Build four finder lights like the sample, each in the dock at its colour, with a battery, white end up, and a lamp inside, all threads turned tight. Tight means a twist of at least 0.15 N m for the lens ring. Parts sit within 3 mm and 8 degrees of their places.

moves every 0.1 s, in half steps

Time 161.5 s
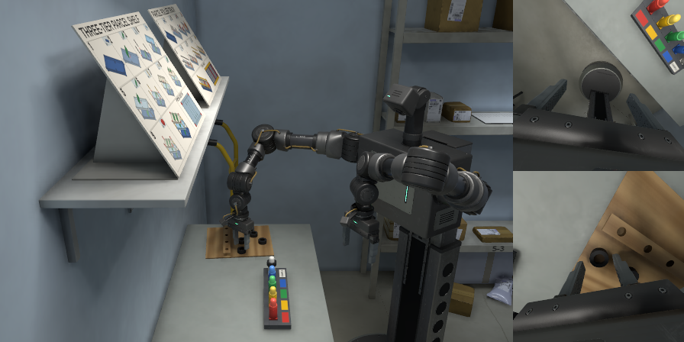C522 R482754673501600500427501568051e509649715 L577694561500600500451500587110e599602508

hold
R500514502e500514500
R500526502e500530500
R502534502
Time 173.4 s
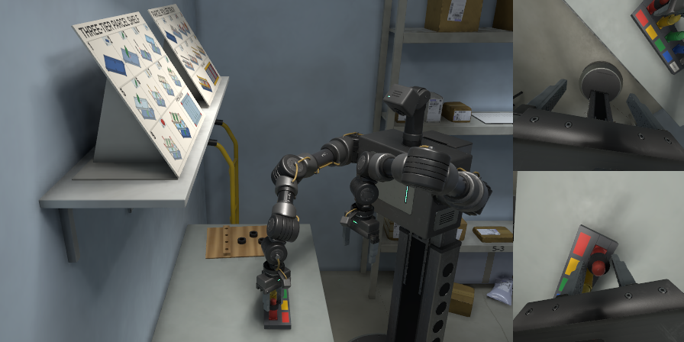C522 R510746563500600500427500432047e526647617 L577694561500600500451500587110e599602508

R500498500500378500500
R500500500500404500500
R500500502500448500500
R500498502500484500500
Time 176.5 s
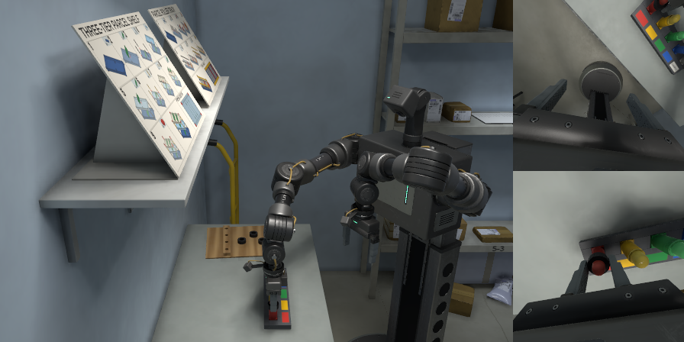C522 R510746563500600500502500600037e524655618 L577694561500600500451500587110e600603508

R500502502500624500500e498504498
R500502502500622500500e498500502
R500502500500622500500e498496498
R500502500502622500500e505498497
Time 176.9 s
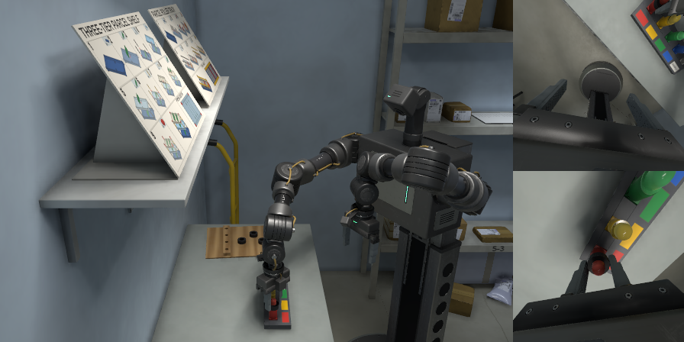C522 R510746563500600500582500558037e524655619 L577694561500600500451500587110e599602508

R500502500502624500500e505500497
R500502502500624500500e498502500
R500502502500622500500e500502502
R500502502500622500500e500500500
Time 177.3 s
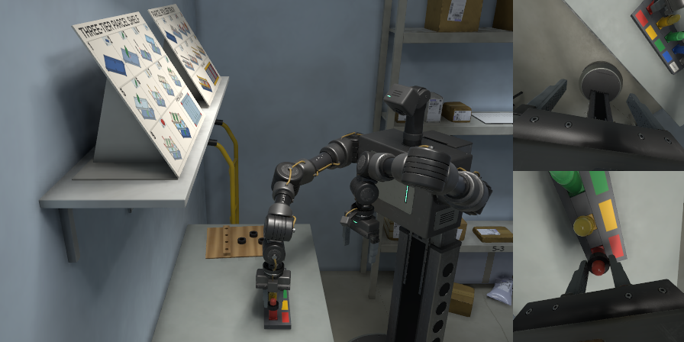C522 R510746563500600500599500488037e524655619 L577694561500600500451500587110e599602508

R500502500500622500500e501502496
R500502500500616500500e500502498
R500502500500576500500
hold
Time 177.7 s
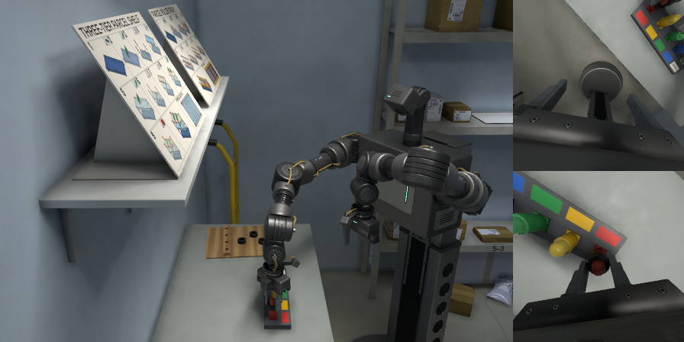C522 R510746563500600500565500424037e525655618 L577694561500600500451500587110e599602508

R500502502500506500500
hold
hold
R500502500500500500510
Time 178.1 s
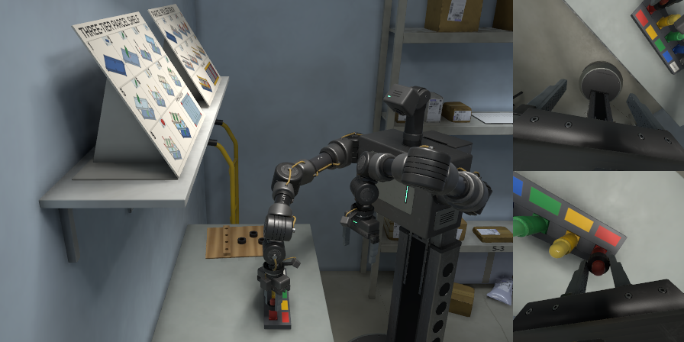C522 R510746563500600500564500423037e524656619 L577694561500600500451500587110e599602508

hold
hold
hold
R502498500500474500500
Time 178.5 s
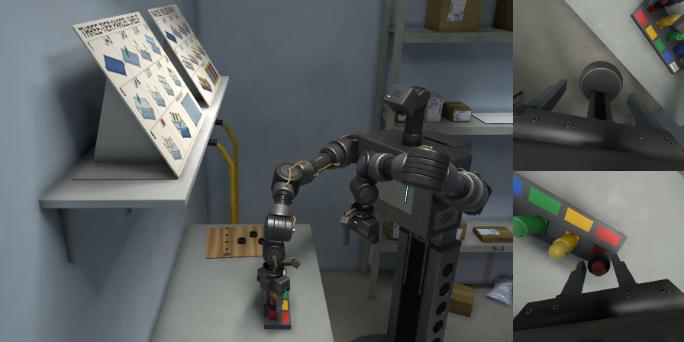C522 R510747563500600500564500424047e524656619 L577694561500600500451500587110e599602508

R502498500500430500500
R500498500500394500500
R500500500500380500500e503468492
R500498500500378500500
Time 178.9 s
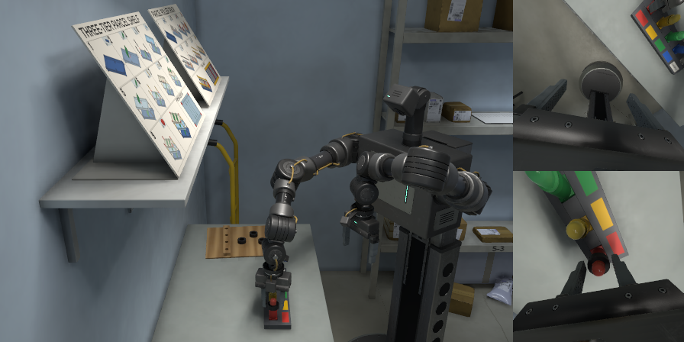C522 R510747563500600500599500483047e525652618 L577694561500600500451500587110e599602508

R502498500500378500500
R500500500500376500500e505484495
R500500500500378500500e504496499
R500500500500378500500e500502498
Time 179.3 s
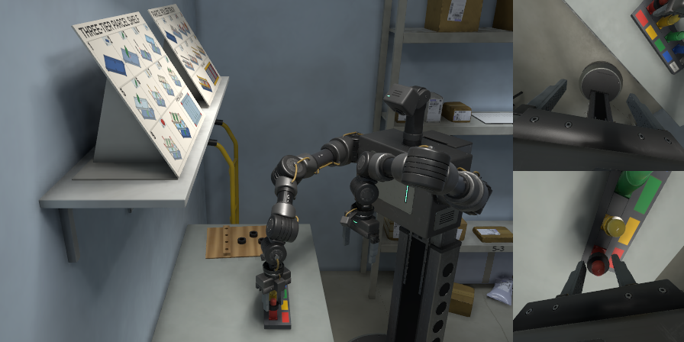C522 R510746563500600500579500562047e525648617 L577694561500600500451500587110e599602508

R500500500500378500500e500502498
R500500500500378500500e502500500
R500498500500378500500e500498500 Le500502498
R500498500500378500500e502500500
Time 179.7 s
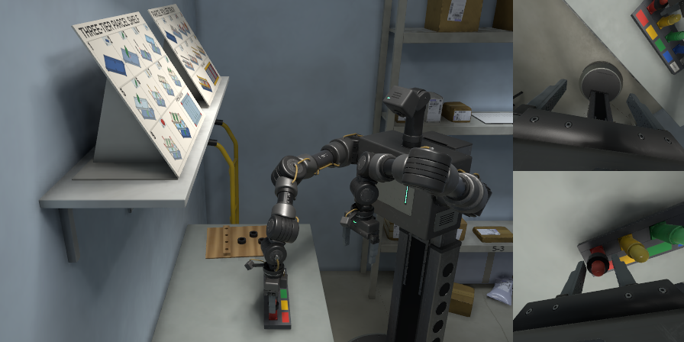C522 R510746563501600500508500600047e526649617 L577694561500600500451500587110e600603508

R500498500500378500500e500498498
R502504502500376500500e500500498
R500498500498378500500e497500504
R500498500498378500500e496498501
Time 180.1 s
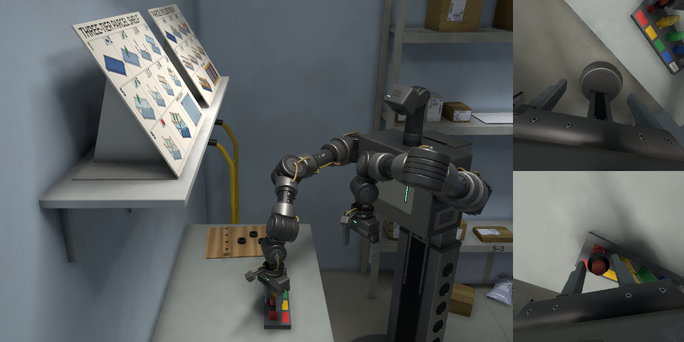C522 R510746563500600500439500579047e526648617 L577694561500600500451500587110e599602508

R500502502500378500500e500502500
R498500500500378500500e502500498
R500500500500376500500e500498498
R500500500500378500500e500498498
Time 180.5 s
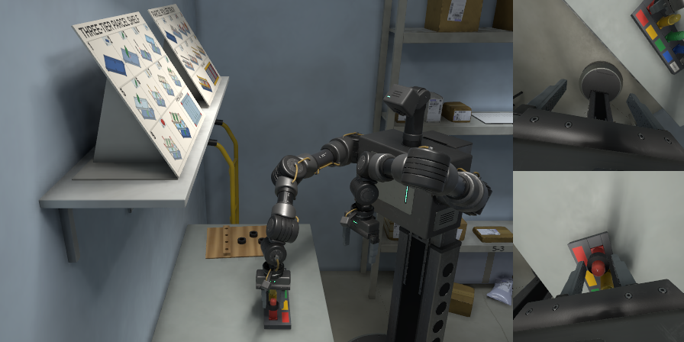C522 R510746563500600500400500498047e526648617 L577694561500600500451500587110e599603508

R500498500500376500500e498502500
R502500500500376500500e502502502
R500498500500378500500e500498500
R500498500500404500500
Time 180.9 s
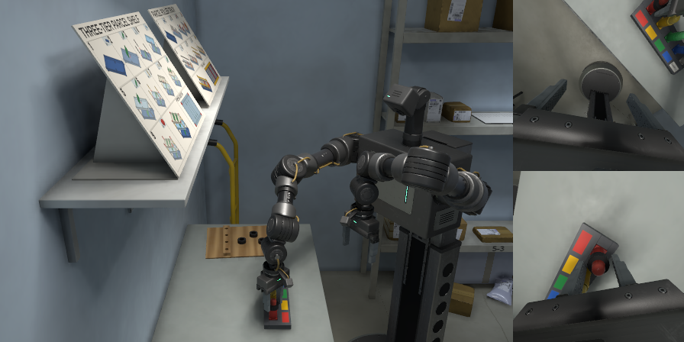C522 R510746563500600500434500425047e526648617 L577694561500600500451500587110e599602508

R500502500500446500500
hold
R500500500
hold
R500500502500500500484
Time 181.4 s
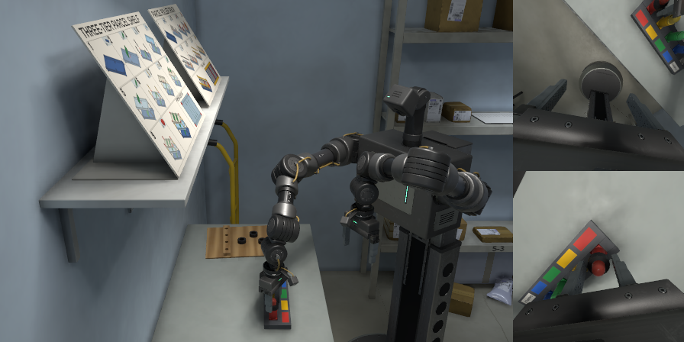C522 R510746563500600500445500416047e526647616 L577694561500600500451500587110e599603508

hold
hold
hold
R500500500500508500500
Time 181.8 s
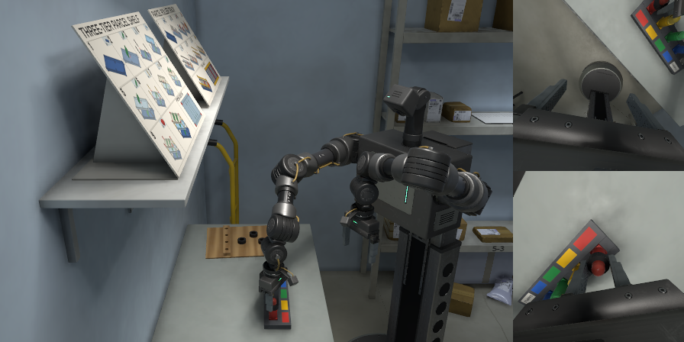C522 R510746563500600500445500416037e526647616 L577694561500600500451500587110e599603508

R500500500500548500500
R502500500500590500500
R500500500500616500500
R500500500500620500500
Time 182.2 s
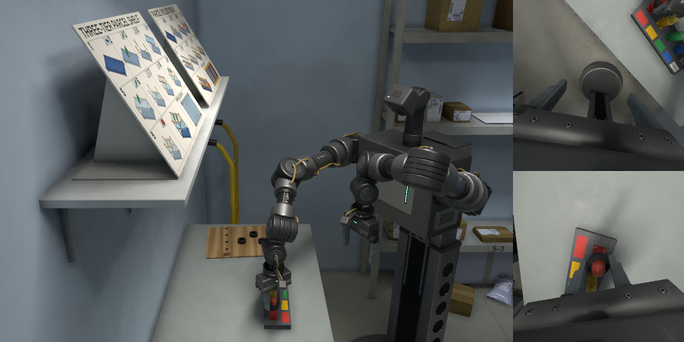C522 R510746563500600501412500453037e525650617 L577694561500600500451500587110e599603508

R500500500498622500500
R500500500500622500500
R500500500500624500500e501518506
R500500500500622502500e498506498
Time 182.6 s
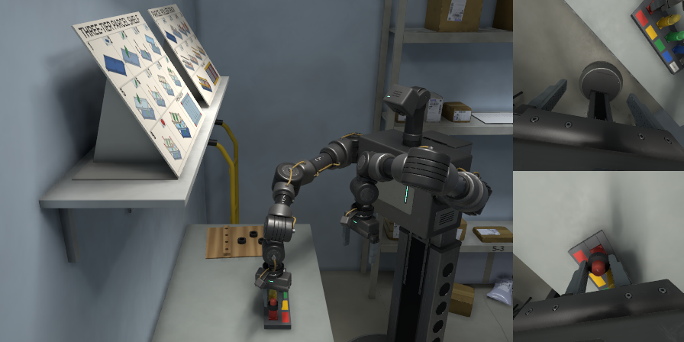C522 R510746563501600500410500543037e525656618 L577694561500600500451500587110e599603508

R500500500500622502500e498498502
R500500500500622500500e500494502
R500500500500622500500
R500500500500624500500e498502498
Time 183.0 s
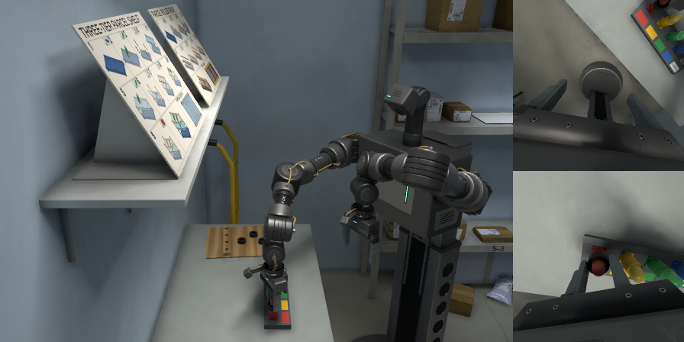C522 R510747563501600500461500592037e525655618 L577694561500600500451500587110e599603508

R500500502502622500500e502500498
R500500502500624500500e498496500
R500500502502622500500e503502496
R500500502502622500500e504502501
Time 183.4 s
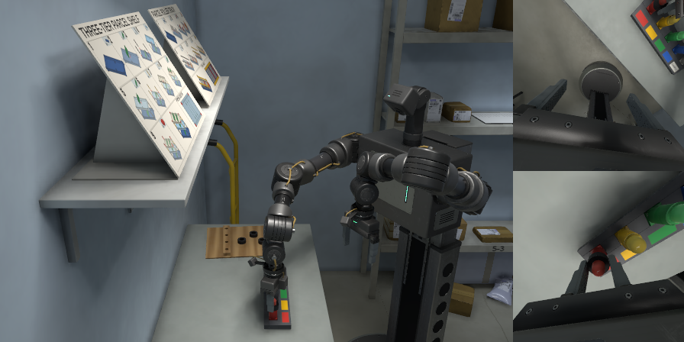C522 R510747563500600500551500586037e524656619 L577694561500600500451500587110e599602508

R500500502502624500500e504502501
R500500502500624500500e498500500
R500500502500622500500e500500500
R502500502500622500500e500500500
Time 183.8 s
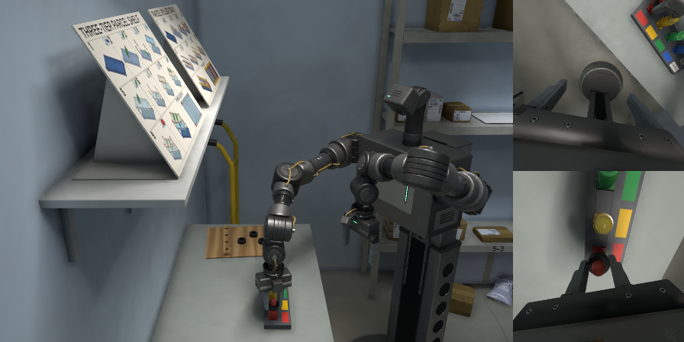C522 R510747563500600499598500519037e524656619 L577694561500600500451500587110e599603508

R502500502500622500500e500500498
R500500502500622498500e500498498
R500500500500624498500e503498496
R500500500500616498500
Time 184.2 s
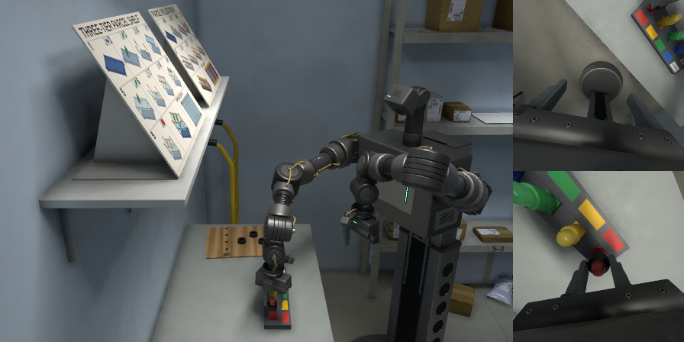C522 R510747563500600499586500450037e524656619 L577695561500600500451500587110e599603508

R502500500500578500500
R502500500500534500500
hold
hold
R502500500500500500510
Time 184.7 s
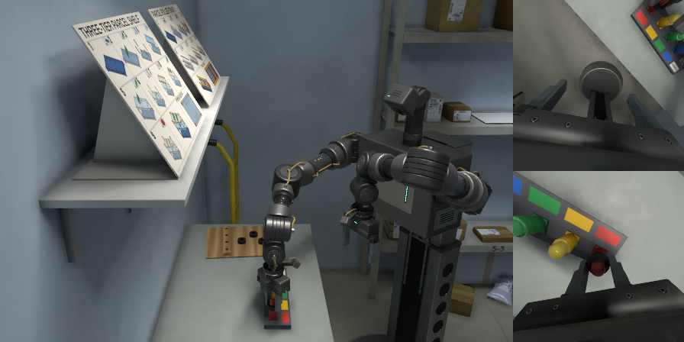C522 R510747563500600500564500423037e525657619 L577694561500600500451500587110e599603508

hold
hold
hold
R500500500500492498500
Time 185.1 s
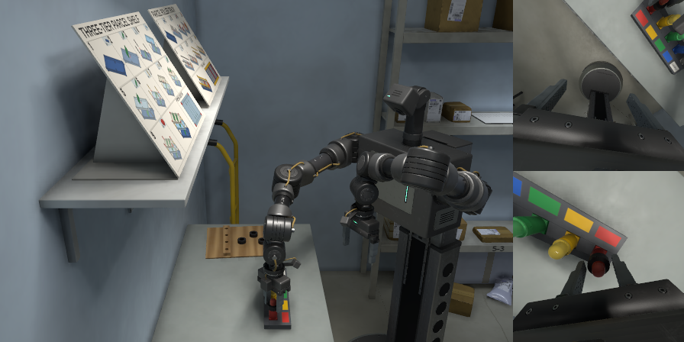C522 R510747563499600500564500423047e524657619 L577694561500600500451500587110e599603508

R500500500500454500500e499484494
R500500500500410500500
R500498500500384500500
R500498500500378500500
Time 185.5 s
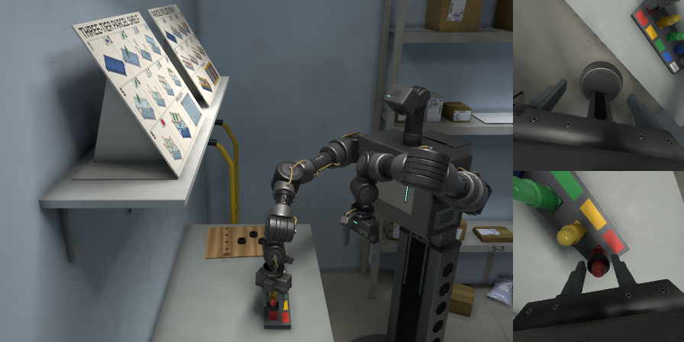C522 R510747563500600500593500463047e525654618 L577694561500600500451500587110e599603508

R500498500500378500500
R500500500500378500500
R500500500500378500500
R500500502500378500500e501488496
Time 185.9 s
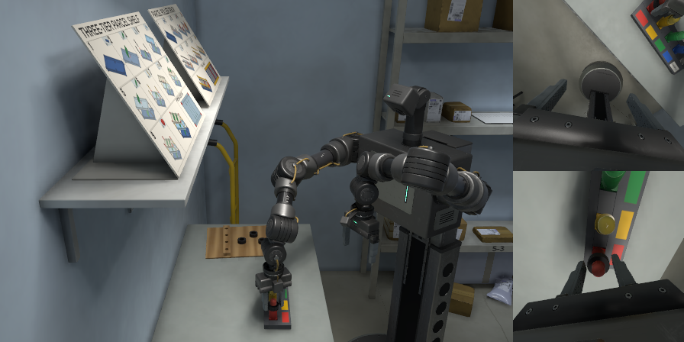C522 R510747563500600500594500534047e526649617 L577694561500600500451500587110e599603508

R500498502500376500500e498496498
R500500500500376500500e502502500
R500500500500378500500e500502498
R500500500500378500500e500500498
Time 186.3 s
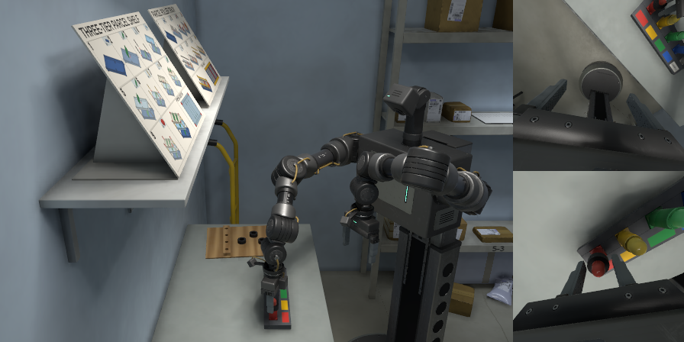C522 R510747563500600500528500596047e526649617 L577694561500600500451500587110e599603508

R500500500500376500500e498502500
R500498500500376500500e500502500
R502500500500378500500
R500498500498378500500e498494502
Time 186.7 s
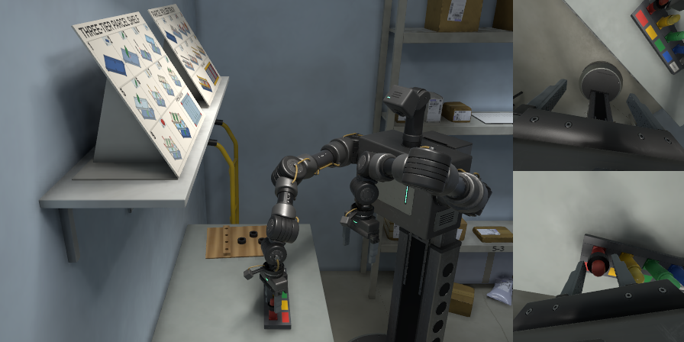C522 R510747563500600500448500585047e526648616 L577694561500600500451500587110e600603508

R500502500500378500500e502502500
R498500500500378500500e500504500
R500500500500376500500e500502500
R500498500500378500500e500500502
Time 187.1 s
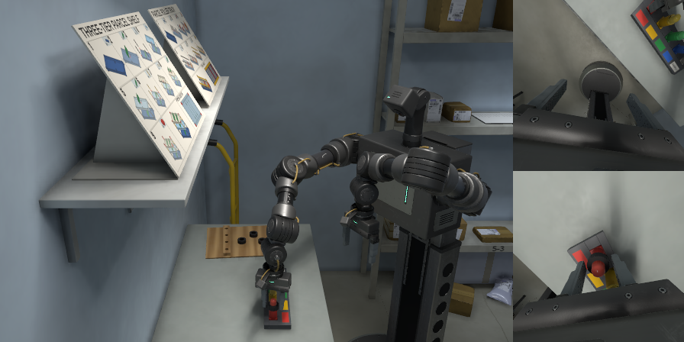C522 R510747563500600500404500528047e526648616 L577694561500600500451500587110e600603508

R502500500500378500500e500502500
R502500500500376500500e500500500
R500498500500378500500e500496500
R500500502500384500500e498498502
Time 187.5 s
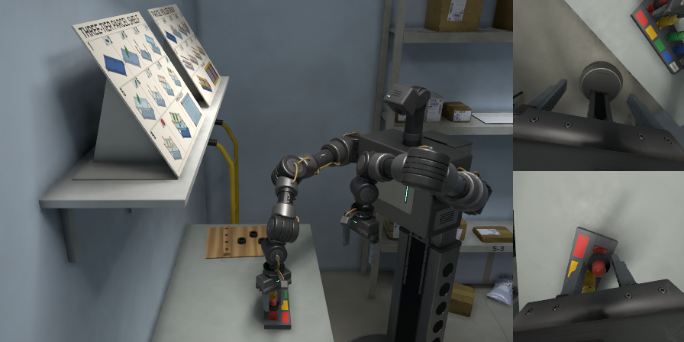C522 R510747563500600500421500439047e526648617 L577694561500600500451500587110e599603508

R500500500500424500500
R500500500
R500500500500494500500
hold
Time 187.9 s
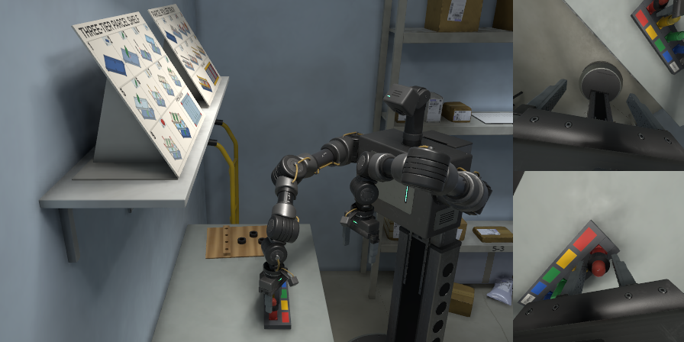C522 R510747563500600500445500416047e526648617 L577694561500600500451500587110e599603508

hold
R500498500500500500484
hold
hold
hold
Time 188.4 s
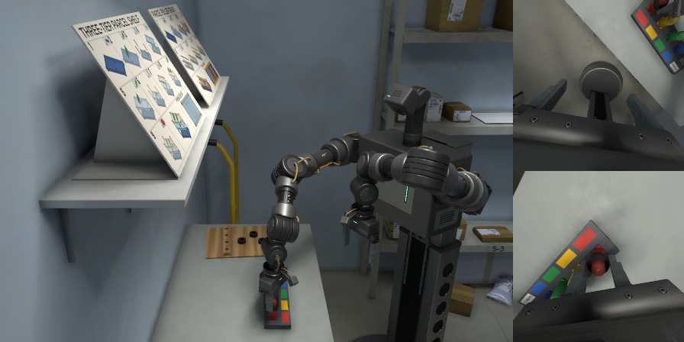C522 R510747563500600500445500416037e526648617 L577694561500600500451500587110e599603508

hold
hold
R500500500500526500500
R500500500500570500500
R500500500500606500500
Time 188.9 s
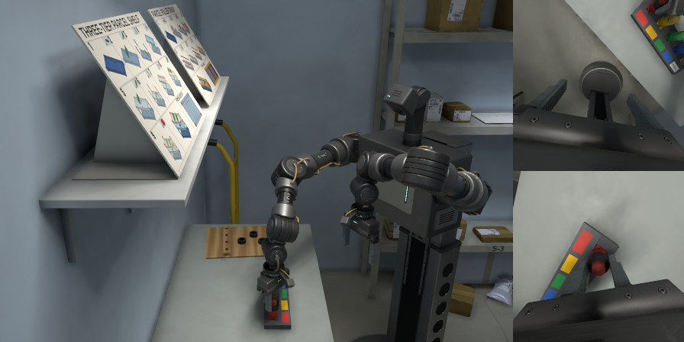C522 R510747563500600500423500436037e526649617 L577694561500600500451500587110e599603508

R500500500500620500500
R500502500498622500500
R500502500498622500500
R500502502498622500500e495518507
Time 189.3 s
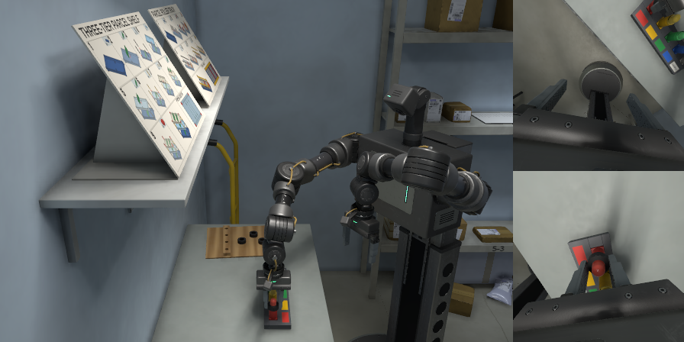C522 R510747563500600500401500513037e525655618 L577694561500600500451500587110e599603508

R500502500500622500500e501506504
R500502500500622500500e500502500
R500500500500622500500e498504498
R500500500500622500500e500502502
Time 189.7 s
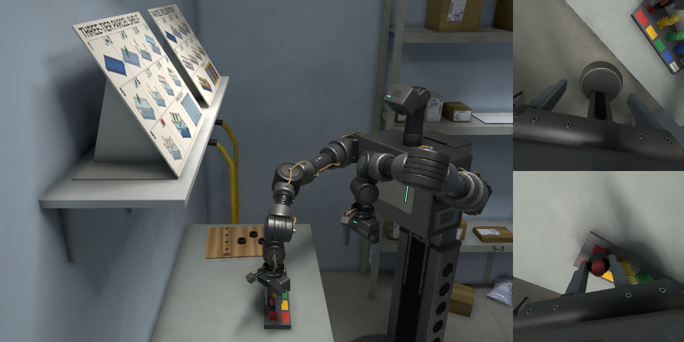C522 R510747563500600500443500582037e525656618 L577694561500600500451500587110e599603508

R500500500500624500500e500500500
R500500500500624500500e500498500
R500502500500622500500e500498500
R500502500500620500500
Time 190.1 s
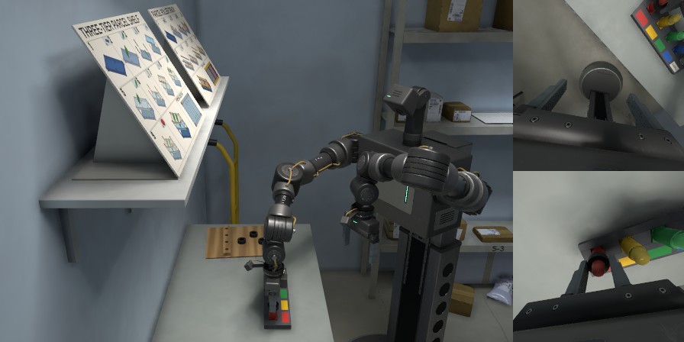C522 R510747563500600500523500597037e525656618 L577694561500600500451500587110e599603508

R500502500500622500500e500502500
R500502500500622500500e500498498
R500500502500622500500e498498500
R500500502500622500500e498504502
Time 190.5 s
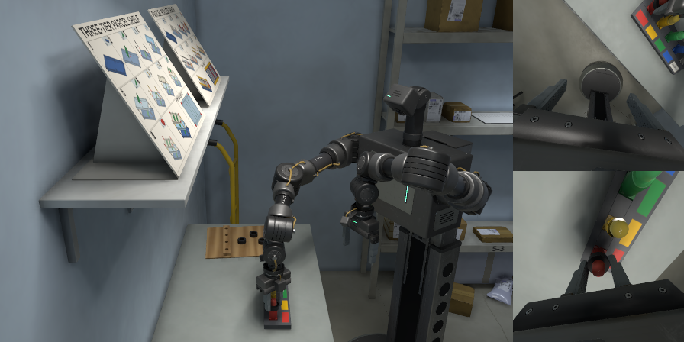C522 R510747563500600500587500549037e525656618 L577694561500600500451500587110e599603508

R500502502500624500500e498502498
R500502500500624500500e502500498
R500500500500624500500e502498500
R500500500500626500500e502498500
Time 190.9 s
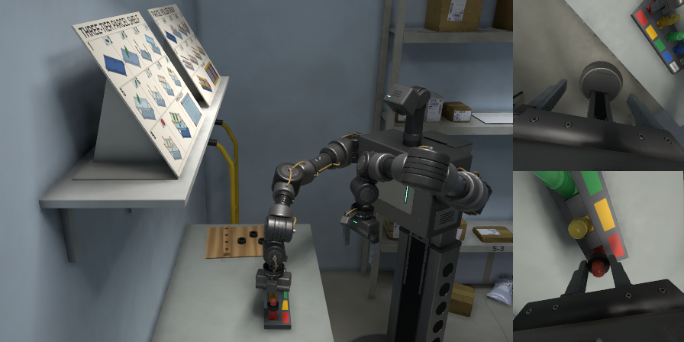C522 R510747563500600500595500469038e525656618 L577694561500600500451500587110e599603508

R500500500500626500500
R500500500500598500500e502508502
R500500500500554500500
R500500500500520500504
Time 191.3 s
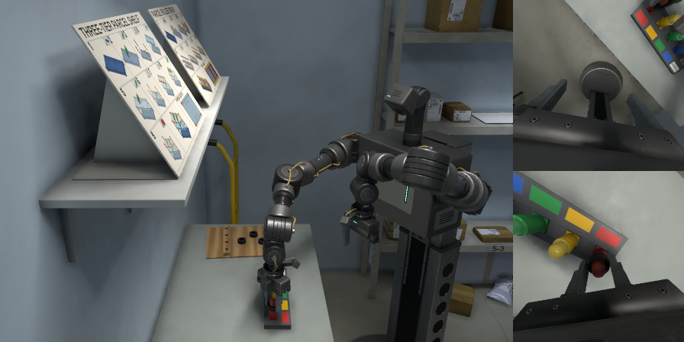C522 R510747563500600500565500424037e525657618 L577694561500600500451500587110e599603508

hold
R500500500500502500500
hold
hold
R500500500500502500514
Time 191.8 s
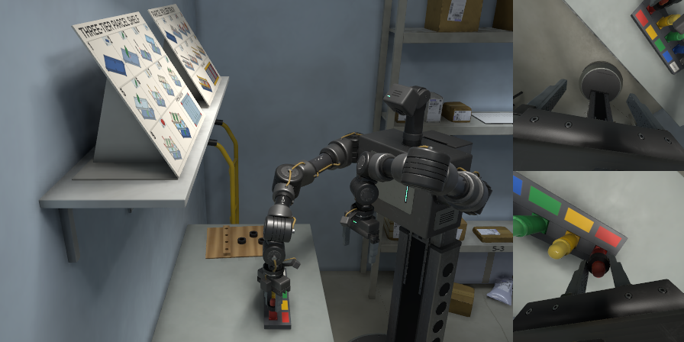C522 R510747563500600500564500424044e525657618 L577694561500600500451500587110e599603508

hold
hold
hold
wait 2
R500500500500452500500
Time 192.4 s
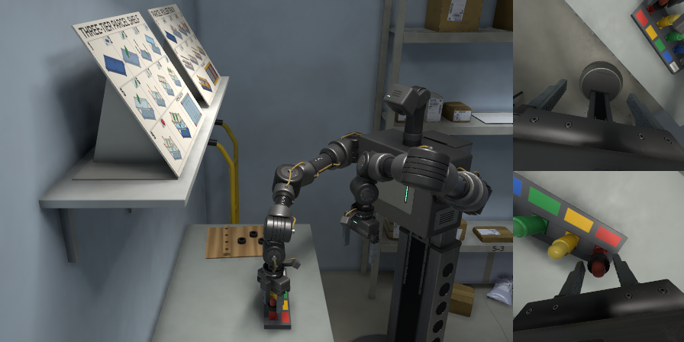C522 R510747563500600500565500424051e525657618 L577694561500600500451500587110e599603508

R500500500500406500500
R500498500500380500500
R500500500500378500500e503470496
R500500500500376500500
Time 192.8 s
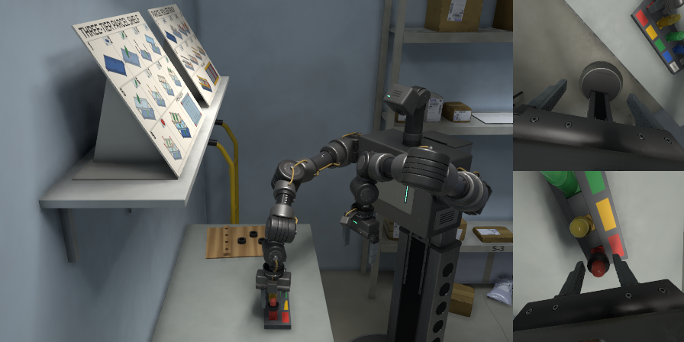C522 R510747563500600500600500493051e525653618 L577694561500600500451500587110e599603508

R500498502500386500500
R500484502500424500500
R500468502500468500500
R500446502500492500500
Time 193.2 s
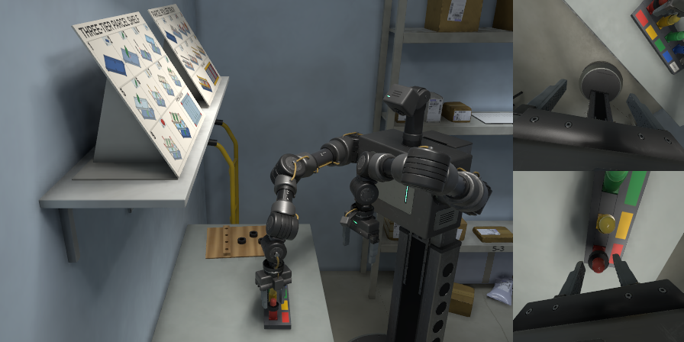C522 R510744563500600500593500537051e525647617 L577694561500600500451500587110e599603508

R501434508500494500500
R499440530500484500500e475438538
R498456557500474500500
R495476580500466500500
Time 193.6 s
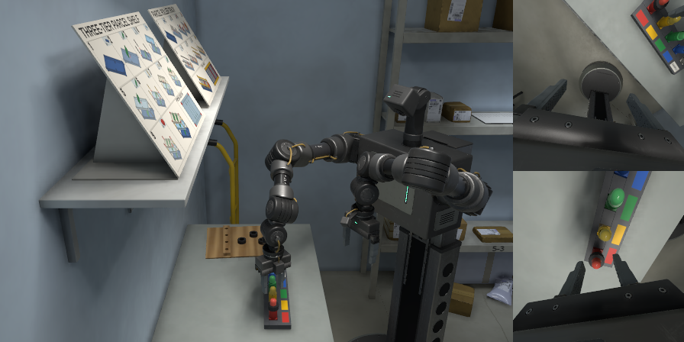C522 R510733571499600500587501549051e520636624 L577694561500600500451500587110e599603508

R496488591500462498500
R495498595500460498500
R497502595500458500500
R499502595500458500500
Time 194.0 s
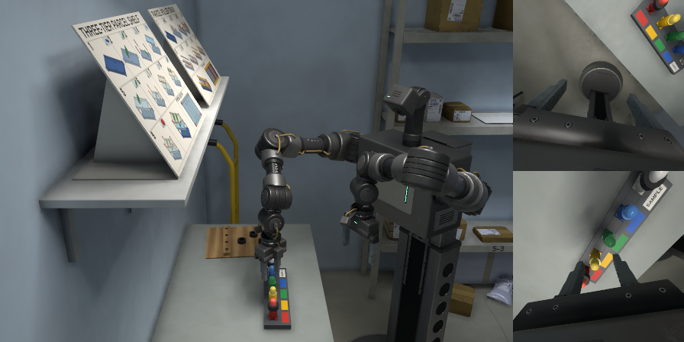C522 R509732589500600499570501571051e512631640 L577694561500600500451500587110e599603508

R498504597502458500500e474476577
R497504595502460498500
R497504595500458498500e477494583
R497504595500458500500e478504589
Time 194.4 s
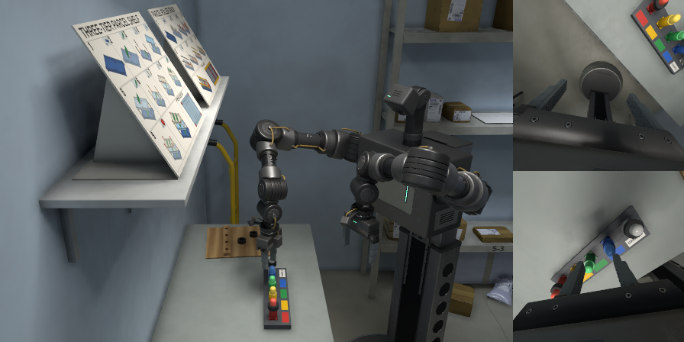C522 R509733608500600500548500588051e507627656 L577694561500600500451500587110e599603508

R495504595500460500500e478516598
R495504595500460500500e485514595
R496504597500460500500e491510596
R497504595502458500500e492520598
